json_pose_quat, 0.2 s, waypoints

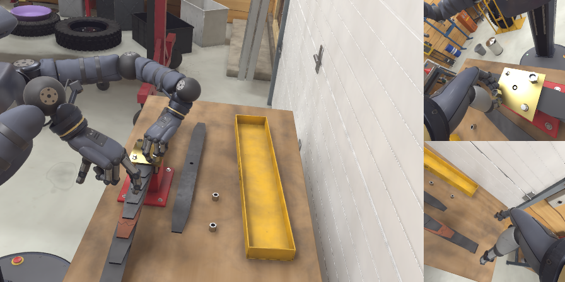R 492 -289 320, 0 0 -100, 100 0 0, 96, tips 15 -12 123, 23 106 124, 6 106 125, -10 40 66, -21 39 60. L 520 76 148, 0 0 -100, 62 78 -1, 26, tips 15 -26 124, 24 -67 125, 6 -68 126, -10 -40 66, -21 -40 59. Base. Camera 731 -985 892, -4 85 -53, 99 10 8
{"right": {"position": [0.492, -0.289, 0.320], "rotation": [0.000, 0.707, 0.707, 0.000], "gripper": 0.096, "thumb": [0.015, -0.012, 0.123], "index": [0.023, 0.106, 0.124], "middle": [0.006, 0.106, 0.125], "ring": [-0.010, 0.040, 0.066], "little": [-0.021, 0.039, 0.060]}, "left": {"position": [0.520, 0.076, 0.148], "rotation": [0.001, -0.328, -0.945, 0.003], "gripper": 0.026, "thumb": [0.015, -0.026, 0.124], "index": [0.024, -0.067, 0.125], "middle": [0.006, -0.068, 0.126], "ring": [-0.010, -0.040, 0.066], "little": [-0.021, -0.040, 0.059]}, "base": [0.000, 0.000, 0.000]}

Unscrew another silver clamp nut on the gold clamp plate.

{"right": {"ring": [-0.010, 0.040, 0.067]}, "left": {"position": [0.520, 0.075, 0.147], "rotation": [0.000, -0.554, -0.832, -0.002], "thumb": [0.015, -0.027, 0.124], "little": [-0.022, -0.040, 0.059]}}
